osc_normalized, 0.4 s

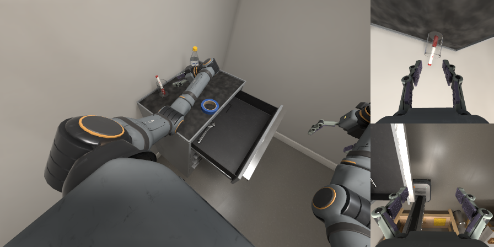R 642 -216 1141, 0 0 -100, 0 -100 0, 106. L 570 502 1113, -17 79 -59, -93 -34 -18, 50. Camera 111 48 1595, 43 37 -82, 65 -76 0

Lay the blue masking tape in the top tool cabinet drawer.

[0.000, 0.000, 0.000, 0.000, 0.000, 0.000, -1.00, 0.104, -0.207, -0.066, -0.329, -0.222, 0.187, 0.05]
